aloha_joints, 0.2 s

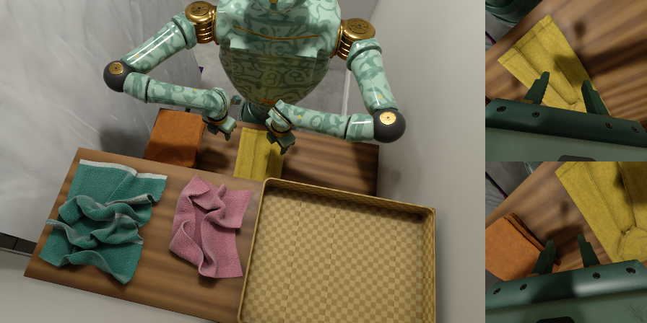R joints 102 43 -103 136 -124 95 -92, 339 -144 152, 0 2 -100, 40 91 2, 40. L joints 104 23 -108 127 109 -88 82, 338 59 128, 1 -1 -100, 74 67 1, 57. Torso joints 300. Base. Camera 843 47 1202, -36 -9 -93, -17 99 -3
[1.817, 0.395, -1.884, 2.209, 1.907, -1.538, 1.438, 0.52, 1.787, 0.751, -1.791, 2.366, -2.170, 1.664, -1.609, 0.36, 0.300, 0.000, 0.000, 0.000]

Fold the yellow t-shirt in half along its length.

[1.792, 0.400, -1.891, 2.237, 1.863, -1.535, 1.400, 0.52, 1.737, 0.740, -1.782, 2.380, -2.210, 1.659, -1.463, 0.36, 0.299, 0.000, 0.000, 0.000]
